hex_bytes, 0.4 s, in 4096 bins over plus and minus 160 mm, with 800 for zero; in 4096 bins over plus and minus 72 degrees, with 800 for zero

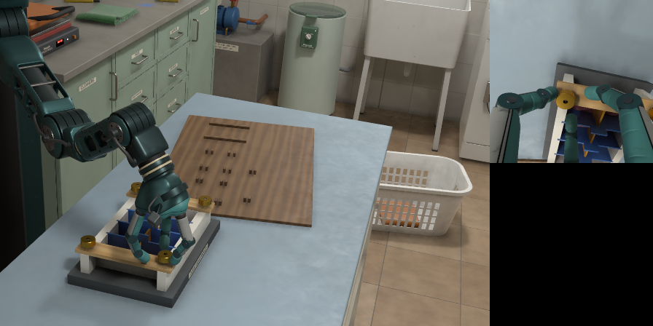R -99 706 1064, 0 100 0, -84 0 54, 44, tips 0 -30 152, 26 15 152, -26 15 152. Base. Camera 800, 3 44 90, 100 -8 0

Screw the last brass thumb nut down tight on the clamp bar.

8C794B805800800800B38800800800800800800800800800800800800
